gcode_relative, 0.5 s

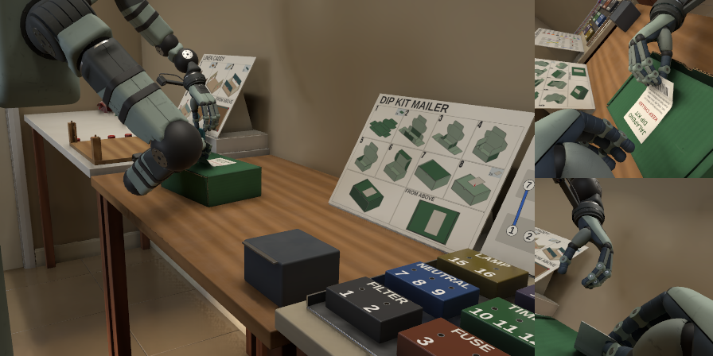R 431 -43 904, 63 56 -55, 64 3 77, 0, tips 14 34 103, 17 43 104, 4 43 104, -10 47 101. L 513 73 957, -1 1 -100, -4 100 1, 35, tips 13 -15 105, 18 -63 106, 4 -63 105, -10 -64 102. Base. Camera -253 -1259 1198, 58 78 -25, 80 -60 0

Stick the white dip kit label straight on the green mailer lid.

T1 G91 G1 X-0.5 Y0.0 Z0.2
T2 G91 G1 X-6.7 Y-65.4 Z-24.4 A-0.1 B0.1 C0.5 S35.3
